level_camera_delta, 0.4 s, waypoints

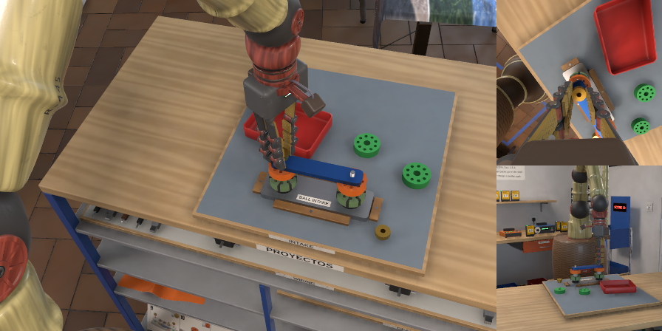R -12 736 621, 0 100 0, 74 0 68, 23. Camera 868, -7 78 62, 100 9 0

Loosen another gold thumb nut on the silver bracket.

R498500501500384500494
